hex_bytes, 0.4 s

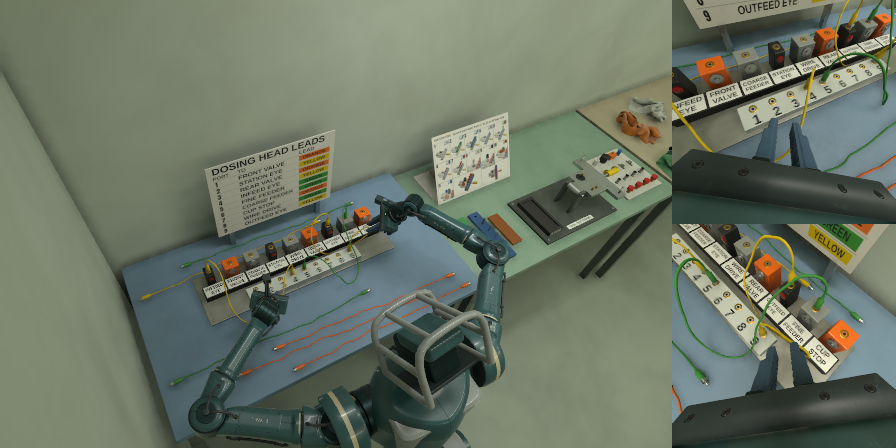R 212 1305 1058, -57 81 18, 7 -17 98, 18. L -119 1328 779, 1 70 72, 99 10 -11, 18. Base. Camera 1451, 5 77 63, 100 -7 0

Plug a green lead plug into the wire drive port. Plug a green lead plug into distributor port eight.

7E14CB86D92C2B24D9D5953752C61C854455945D68800800800
